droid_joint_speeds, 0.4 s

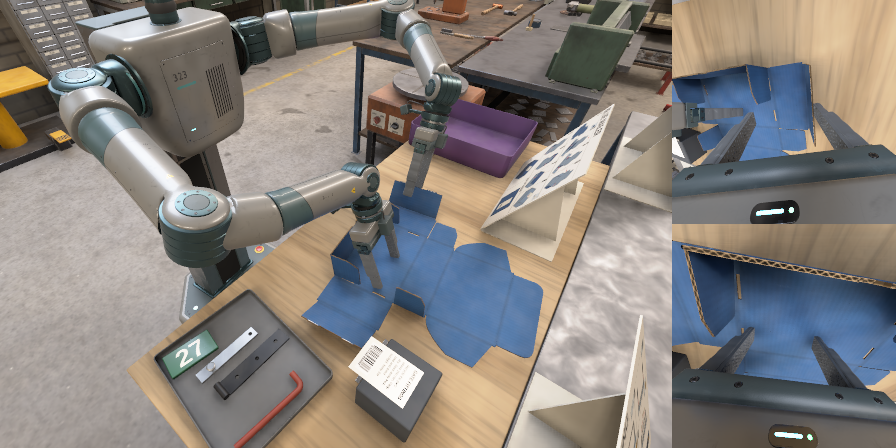R joints 82 17 -99 92 62 -74 77, 675 -9 18, 34 2 -94, -7 100 0, 100. L joints 100 47 -112 96 111 -58 44, 632 224 103, 3 -37 -93, -6 93 -37, 100. Torso joints 723. Base. Camera 866 -518 694, -40 59 -70, 83 55 -1

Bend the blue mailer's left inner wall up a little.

[0.00, 0.00, 0.00, 0.00, 0.00, 0.00, 0.00, 0.22, 0.00, 0.00, 0.00, -0.01, 0.00, 0.00, 0.00, 0.22, 0.000, 0.000, 0.000, 0.000]
